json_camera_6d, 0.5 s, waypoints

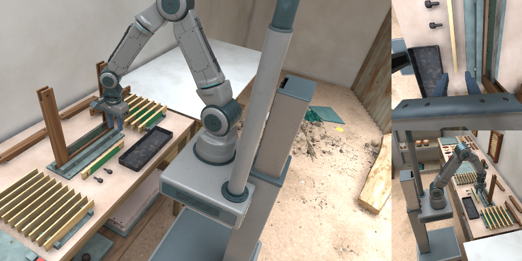R -328 -17 1133, -10 79 60, -89 -35 31, 36. Base. Camera 827, 10 -79 -60
{"arm": {"position": [-0.328, -0.017, 1.133], "rotation": [-0.455, 0.502, -0.735, -0.885, -0.346, 0.311], "gripper": 0.036}, "base": [0.000, 0.000, 0.000]}

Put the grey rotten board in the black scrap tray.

{"arm": {"position": [-0.429, 0.003, 1.087], "rotation": [-0.454, 0.500, -0.738, -0.886, -0.344, 0.311], "gripper": 0.036}, "base": [0.000, 0.000, 0.000]}
